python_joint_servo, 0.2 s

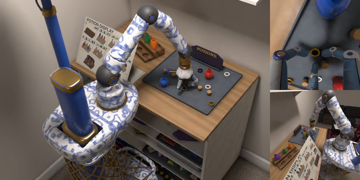R joints 16 39 -11 113 14 28 -42, 447 -179 30, 1 0 -100, 100 9 1, 40, tips 0 -28 133, 24 14 132, -24 14 133. Torso joints 587. Base. Camera -718 -935 1409, 50 49 -71, 65 -76 -7
arm.servo_j([0.279, 0.680, -0.188, 1.975, 0.252, 0.497, -0.736])
arm.gripper.move(0.040)
arm.move_thumb(0.000, -0.028, 0.133)
arm.move_index(0.024, 0.014, 0.132)
arm.move_middle(-0.024, 0.014, 0.133)
torso.move(0.587)
base.move(0.000, 0.000, 0.000)

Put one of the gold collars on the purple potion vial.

arm.servo_j([0.284, 0.708, -0.179, 1.968, 0.258, 0.476, -0.738])
